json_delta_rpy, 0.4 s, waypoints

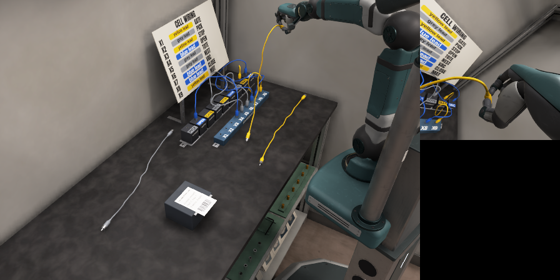R 588 -173 419, 36 -22 -91, 90 -19 40, 4, tips 18 32 107, 19 56 109, 6 45 63. Base. Camera -303 957 1027, 59 -51 -63, -66 -76 0

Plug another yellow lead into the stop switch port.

{"arm": {"position": {"x": -54.6, "y": -5.4, "z": 54.0}, "rotation": {"roll": 18.5, "pitch": 1.5, "yaw": -14.7}, "grip": 0.00, "thumb": {"thumb_x": -0.3, "thumb_y": 12.9, "thumb_z": -9.1}, "index": {"index_x": 3.7, "index_y": -18.0, "index_z": -13.0}, "middle": {"middle_x": 0.0, "middle_y": -0.7, "middle_z": 0.7}}, "base": {"forward": 0.1, "left": 0.0, "turn_left": 0.0}}
